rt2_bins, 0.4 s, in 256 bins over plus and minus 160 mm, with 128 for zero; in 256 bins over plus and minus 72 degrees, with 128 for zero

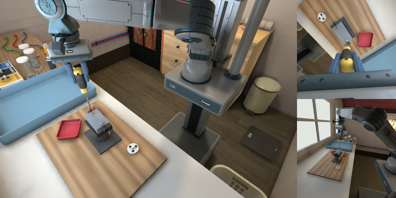R 612 -144 297, 0 1 -100, 83 -56 0, 29. Camera 793 328 616, -54 -50 -67, -68 74 0

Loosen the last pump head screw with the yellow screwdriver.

0 127 128 128 128 128 43 209
